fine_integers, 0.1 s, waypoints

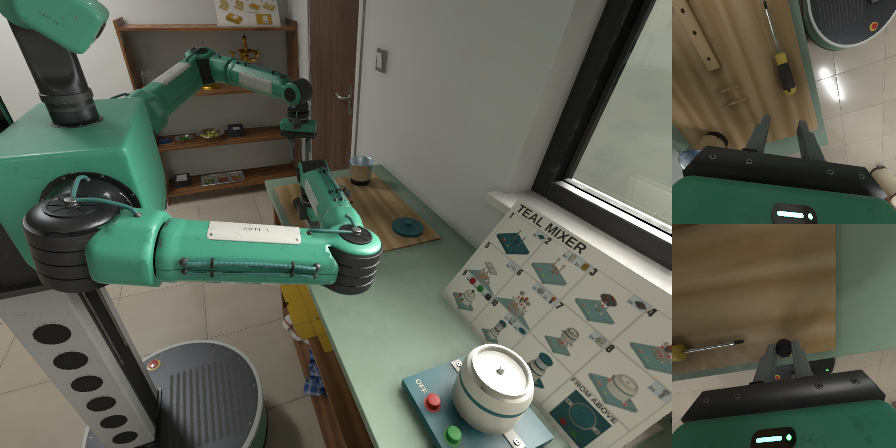R 511 38 46, 0 0 -100, -1 -100 0, 22. L 547 303 189, 0 1 -100, -88 48 0, 40. Base. Camera 275 -729 647, 30 76 -57, 94 -35 3
51071,3759,4609,-31385,109,58,2242,54717,30343,18928,-15994,26996,96,3997,0,0,0

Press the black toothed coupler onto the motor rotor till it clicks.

51076,3742,5421,-31372,-33,39,1526,54728,30368,18913,-15995,26997,94,3997,-59,-95,2
